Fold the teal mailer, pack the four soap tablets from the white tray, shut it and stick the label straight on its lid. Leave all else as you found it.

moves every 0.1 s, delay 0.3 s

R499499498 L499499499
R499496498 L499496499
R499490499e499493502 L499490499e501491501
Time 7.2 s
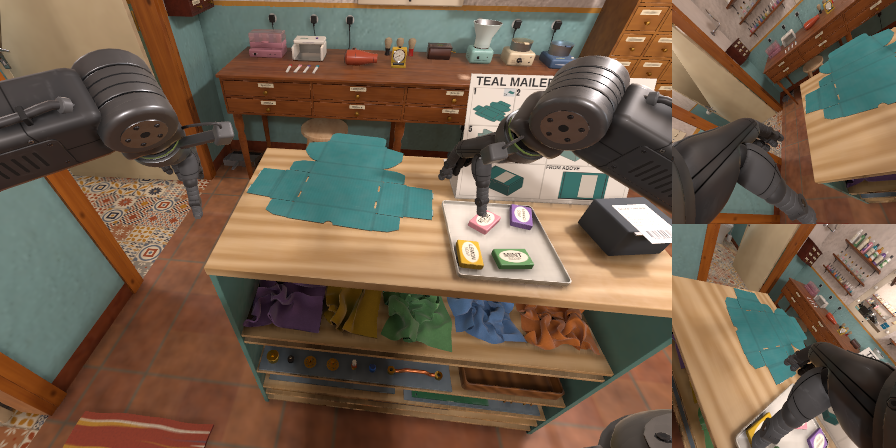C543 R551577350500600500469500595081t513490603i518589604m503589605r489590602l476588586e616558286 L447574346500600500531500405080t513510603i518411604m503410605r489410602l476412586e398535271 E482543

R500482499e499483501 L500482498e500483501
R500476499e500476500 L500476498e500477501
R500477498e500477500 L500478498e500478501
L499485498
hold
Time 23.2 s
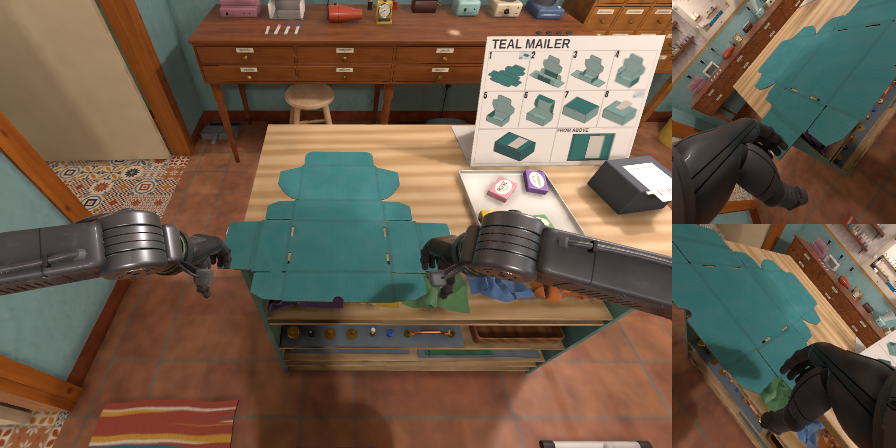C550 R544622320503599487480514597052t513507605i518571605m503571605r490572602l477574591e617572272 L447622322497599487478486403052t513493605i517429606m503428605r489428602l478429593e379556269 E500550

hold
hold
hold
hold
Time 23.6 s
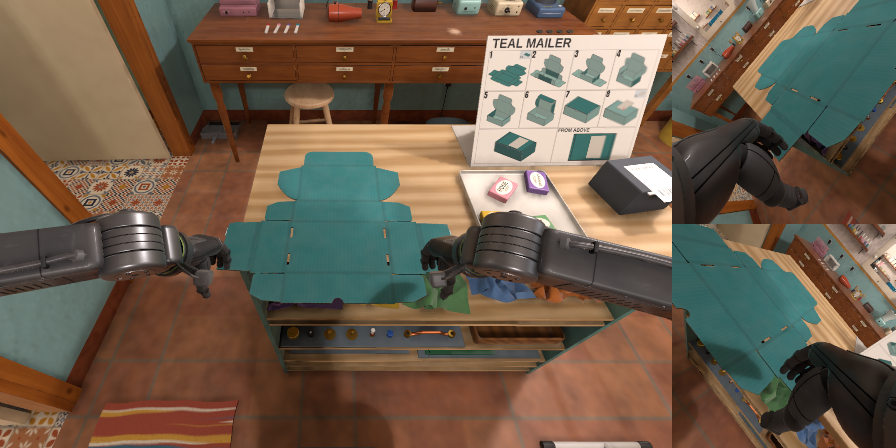C550 R544622320503599487480514597052t513507605i518571605m503571605r490572602l477574591e617572272 L447622321497599487478487403052t513493605i517429606m503428605r489428602l478429593e379556269 E500550

hold
R496503492506497502500t500495500i500506500m500506500r500505500l500505499 L513500517501509499500t500506500i500493500m500494500r500493500l500494498
R492506487511494504500t500489500i500512500m500512500r500511500l500509497 L526500535502518499500
R489509486516492505500t500485499i500513500m500516500r500514500l500512495 L538500551502526499500l499494498
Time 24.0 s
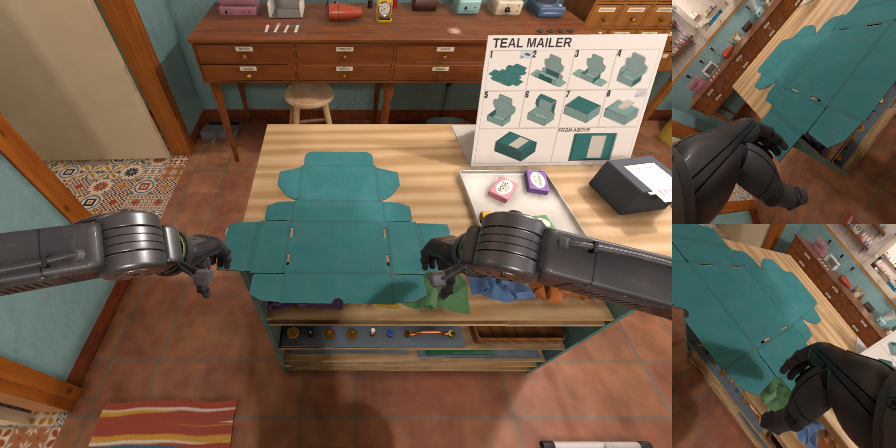C550 R544622320503599486480514597052t513507605i518571605m503571605r490572602l477574591e617572271 L447622321497599487478486403052t513493605i517429606m503428605r489428602l478429593e379556269 E500550

R488509490518491506500t500483496i500516496m500517498r500515498l500510494 L543500558503530498500l499494498
R487510495519491506500t500483493i500516493m500517494r500517494l500512492 L545500560503531498500e539496550
R487510497519490507500t500483491i500518490m500516491r500517491l500513490 L546499561504532497500
R486510496519490507500t499484489i500517488m500516489r500514491l497517484 L545499561504531497500
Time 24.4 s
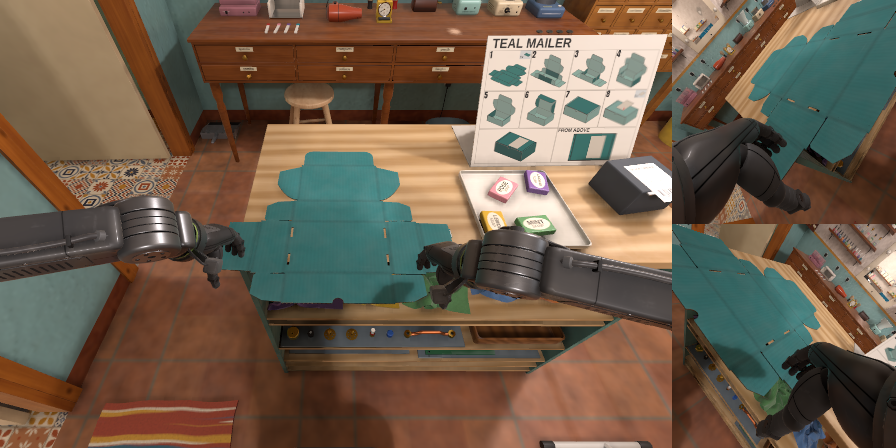C550 R543623319502600493477507597069t513499605i518581606m503580605r489580602l477581589e618573268 L451622327496599488469487406063t513498605i517422606m503423605r489422602l478426592e383556276 E500550

R485511493518490507500t500489492m500511491r500509493 L545499558504531497500
R479514487515492506500r500507494 L542502541504528497500
R471518479512493505500t501498497i500502498r500505496 L538505521504526497500
R464521471510495504500t500499498 L534509504503524497500
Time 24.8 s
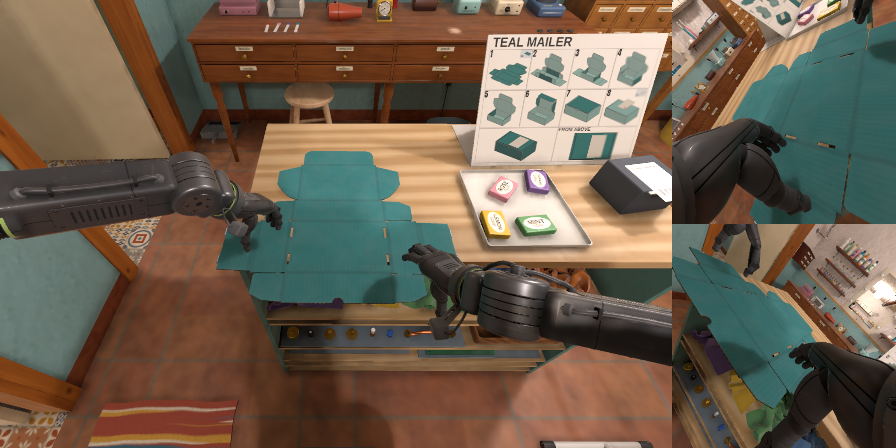C550 R538626317494599515467484593081t512475595i518604595m503604596r489604594l476599577e619576263 L466622347494599491437489423065t513499605i517422606m503422605r489421602l477421590e395555291 E500550

R461522464509495504500e481537495 L532510496503523497500
R460523455508496504500e479540490 L531511493502522497500
R462522450508496504500e479539485 L530511493502521497500
R472516459506497503500 L523508494501515498500
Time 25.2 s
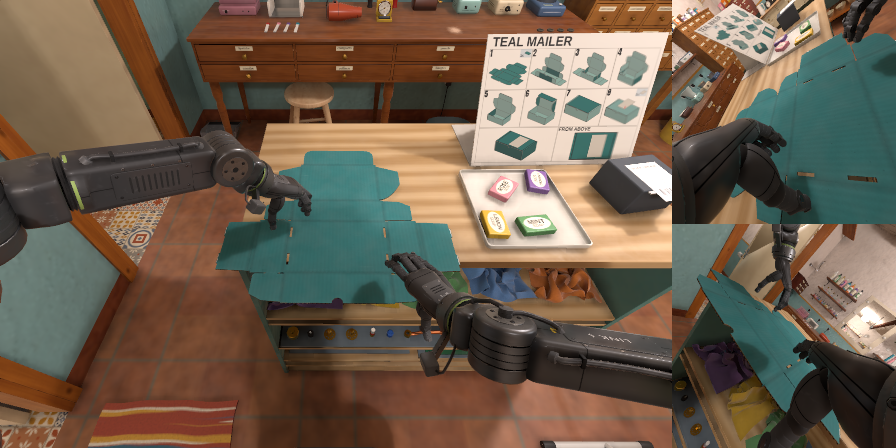C550 R530631313487595528461469587081t513469590i518610590m503610591r489611588l475604572e617583260 L478624357495600496417493444065t513499605i517422606m503422605r489421602l477420590e407558299 E500550

R483509474
hold
hold
L500500499
